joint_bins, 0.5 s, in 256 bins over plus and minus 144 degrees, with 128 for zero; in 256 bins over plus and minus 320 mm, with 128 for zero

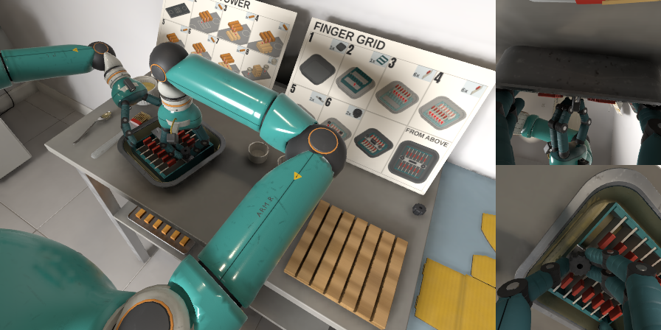R joints 121 55 -68 104 101 -97 -28, 479 -71 61, 0 1 -100, -29 96 1, 15, tips 0 -17 145, 12 15 146, -12 15 146. L joints 114 58 -86 72 -19 76 0, 536 42 49, -41 -78 -48, 90 -43 -6, 126, tips 0 73 146, 12 -73 147, -12 -73 146. Torso joints 343. Camera 68 -328 594, 61 15 -78, 29 -96 4

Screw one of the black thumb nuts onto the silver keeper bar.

131 129 124 128 130 130 184 0 128 128 128 128 128 128 128 128 128 129 128 127 128 129 128 128 254 128 128 128 128 128 128 128 128 128 127
